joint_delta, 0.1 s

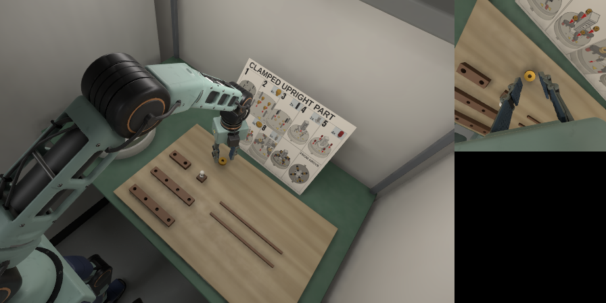R joints 8 53 6 78 -6 50 -56, 623 -45 63, 0 0 -100, 83 -56 0, 45. Torso joints 441. Base. Camera 203 -291 821, 48 27 -83, 64 -76 12

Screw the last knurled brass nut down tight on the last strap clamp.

R499503500500500497501500
